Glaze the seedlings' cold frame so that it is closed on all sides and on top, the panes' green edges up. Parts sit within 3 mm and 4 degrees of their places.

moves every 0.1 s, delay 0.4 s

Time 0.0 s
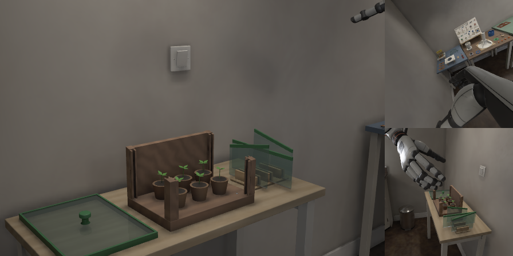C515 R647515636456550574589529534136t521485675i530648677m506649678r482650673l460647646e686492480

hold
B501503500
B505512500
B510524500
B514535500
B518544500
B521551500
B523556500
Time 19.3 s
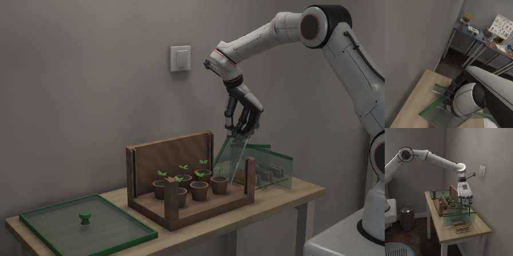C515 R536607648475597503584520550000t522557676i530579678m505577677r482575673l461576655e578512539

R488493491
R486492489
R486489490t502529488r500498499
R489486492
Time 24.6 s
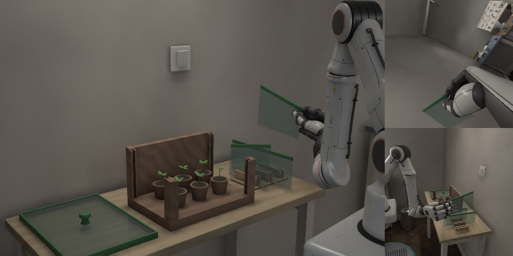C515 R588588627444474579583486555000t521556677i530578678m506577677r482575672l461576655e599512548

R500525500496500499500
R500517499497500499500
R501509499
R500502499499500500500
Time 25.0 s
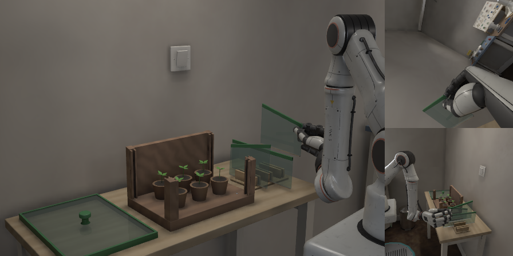C515 R589602627444481581583490555000t521556677i530578678m506577677r482575672l461576655e598521555

hold
hold
hold
hold
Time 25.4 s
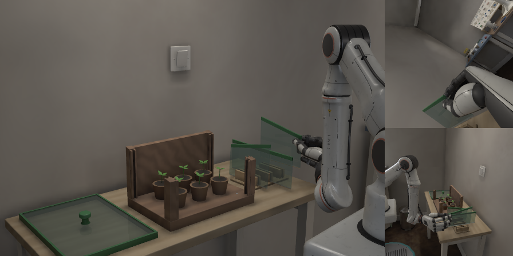C515 R589609627444485581583491555000t521556677i530578678m506577677r482575672l461576655e598524557

hold
R501500497501500501500
R502502495503500502500
R503506494504500502500
R503509494504501502500
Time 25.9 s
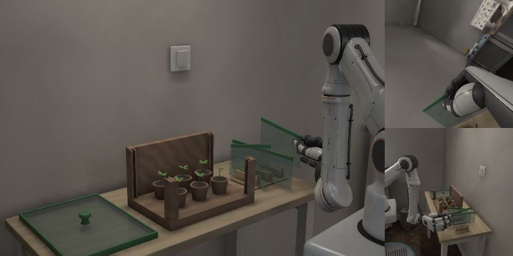C515 R589609627444485581583492555000t521556677i530578678m506577677r482575672l461576655e598523557

R503509495504501503500
R502508495503500503500
R501505497
R501501498
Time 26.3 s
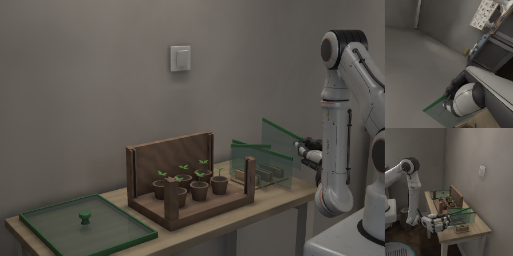C515 R590611625445480581583491555000t521556677i530578678m506577677r482575672l461576655e597529560

hold
hold
hold
hold
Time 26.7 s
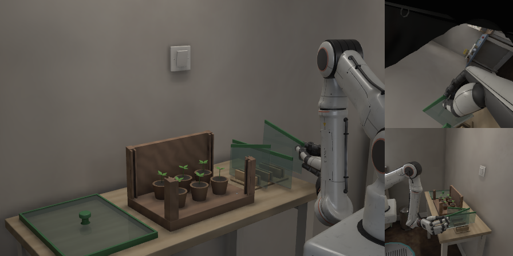C515 R591614624445477581584492554000t521556677i530578678m506577677r482575672l461576655e596533563

hold
R500500499
R500501499501500500500
R500503499
R500504500
R500505500
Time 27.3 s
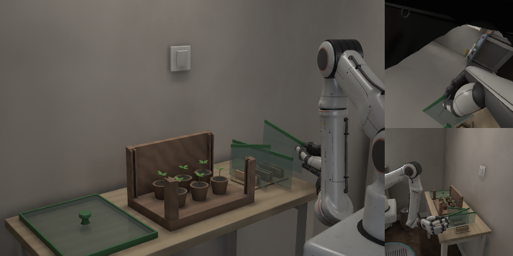C515 R591614624445477581584492554000t521556677i530578678m506577677r482575672l461576655e597533563

R500505499
R501505499t499528488i499483493
R500505499
R500504500499500500500
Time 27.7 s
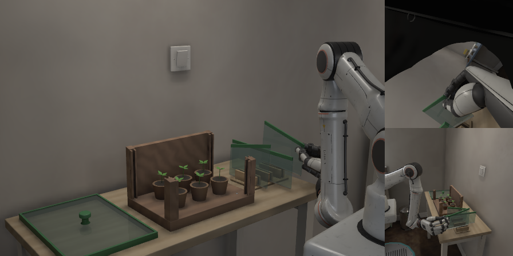C515 R591615624445476580584491554000t521556677i530578678m506577677r482575672l461576655e596536564

R499504501498500499500
R499504501498500498500
R499504500
R499503500499500499500
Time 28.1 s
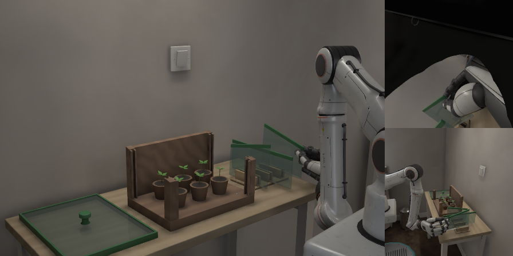C515 R591618624445477580584491554000t521556677i530578678m506577677r482575672l461576655e596538565

R499504500498500498500
R499503500
R500501500
hold
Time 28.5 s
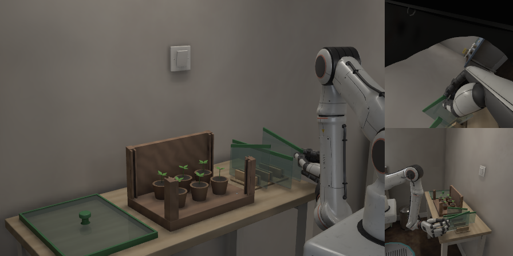C515 R590620624445480581583491555000t521556677i530578678m506577677r482575672l461576655e596538565

hold
hold
hold
hold
